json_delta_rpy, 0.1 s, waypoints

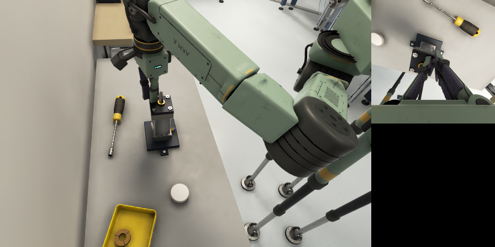R 678 92 164, 0 0 -100, 58 -81 0, 7. Base. Camera 575 513 584, 1 -63 -78, -99 -11 8

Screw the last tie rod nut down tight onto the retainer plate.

{"arm": {"position": {"x": -0.4, "y": 0.4, "z": 0.2}, "rotation": {"roll": 0.3, "pitch": -0.4, "yaw": -16.5}, "grip": 0.04}, "base": {"forward": -0.1, "left": -0.1, "turn_left": 0.0}}
